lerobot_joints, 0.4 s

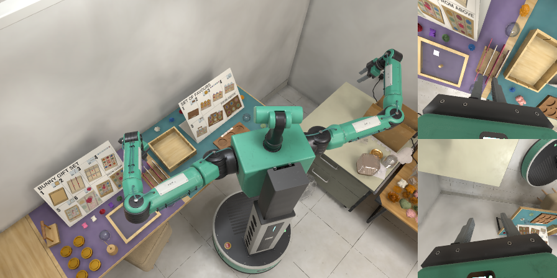R joints 87 89 -73 64 -69 95 106, 474 -751 282, 28 37 -89, -79 61 0, 62. L joints 64 118 -70 121 101 -83 44, 277 593 212, -4 -3 -100, 64 -77 -1, 20. Torso joints 651. Base. Camera -562 411 1630, 53 -11 -84, -24 -97 -2
{"right_j1.pos": 86.6, "right_j2.pos": 88.8, "right_j3.pos": -73.5, "right_j4.pos": 63.6, "right_j5.pos": -69.1, "right_j6.pos": 95.1, "right_j7.pos": 105.9, "right_grip.pos": 56, "left_j1.pos": 63.7, "left_j2.pos": 118.0, "left_j3.pos": -69.5, "left_j4.pos": 121.4, "left_j5.pos": 100.6, "left_j6.pos": -83.4, "left_j7.pos": 44.5, "left_grip.pos": 18, "t1.pos": 650.8, "forward.pos": 0.0, "left.pos": 0.0, "turn_left.pos": 0.0}

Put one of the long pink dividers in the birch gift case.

{"right_j1.pos": 86.6, "right_j2.pos": 88.8, "right_j3.pos": -73.5, "right_j4.pos": 63.5, "right_j5.pos": -69.1, "right_j6.pos": 95.1, "right_j7.pos": 105.9, "right_grip.pos": 56, "left_j1.pos": 61.0, "left_j2.pos": 118.7, "left_j3.pos": -85.0, "left_j4.pos": 123.7, "left_j5.pos": 90.5, "left_j6.pos": -66.4, "left_j7.pos": 35.6, "left_grip.pos": 18, "t1.pos": 651.0, "forward.pos": 0.0, "left.pos": -0.1, "turn_left.pos": 0.0}
